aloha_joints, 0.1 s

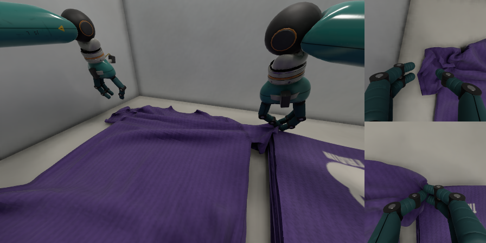R joints 65 38 -52 91 41 -107 158, 541 -208 78, 25 -37 -90, -31 -91 28, 0, tips 0 -5 143, 12 5 145, -12 6 146. L joints 63 53 -39 67 -122 78 -74, 643 382 99, 35 7 -93, -4 -99 -9, 38, tips 0 28 146, 12 -27 146, -12 -27 147. Torso joints 480. Base. Head 10 30. Camera 197 16 259, 85 15 -50, 17 -99 0
[1.096, 0.926, -0.680, 1.165, -2.132, 1.357, -1.287, 0.30, 0.000, 0.028, 0.146, 0.012, -0.027, 0.146, -0.012, -0.027, 0.147, 1.143, 0.656, -0.903, 1.582, 0.720, -1.874, 2.766, 0.00, 0.000, -0.005, 0.143, 0.012, 0.005, 0.145, -0.012, 0.006, 0.146, 0.480, 0.000, 0.000, 0.000, 0.173, 0.525]

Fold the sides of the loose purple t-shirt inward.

[1.101, 0.896, -0.694, 1.087, -2.124, 1.335, -1.328, 0.31, 0.000, 0.029, 0.146, 0.012, -0.027, 0.146, -0.012, -0.028, 0.147, 1.142, 0.656, -0.903, 1.582, 0.720, -1.874, 2.765, 0.00, 0.000, 0.006, 0.138, 0.012, -0.003, 0.141, -0.012, -0.003, 0.141, 0.480, 0.000, 0.000, 0.000, 0.173, 0.524]
